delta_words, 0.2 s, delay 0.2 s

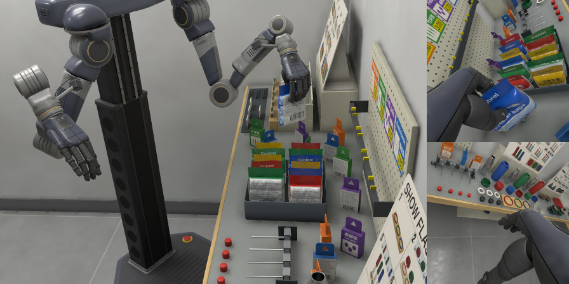R -383 601 1032, 0 100 0, 75 0 -66, 96, tips 15 -12 123, 21 106 124, 4 106 125, -13 107 122, -28 104 102. L 204 651 1462, 1 100 1, -26 0 96, 8, tips 16 -35 124, 21 -58 125, 4 -58 124, -13 -55 122, -27 -55 110. Base. Camera 1708, -4 48 88, 100 9 0

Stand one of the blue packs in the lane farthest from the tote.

R up 1 away 1 tipaway 0t500500500 L right 36 down 1 away 97 tipnear 1 ccw 9 close 7t500491497i500507498m500501500r500501499l500500500 B500500500
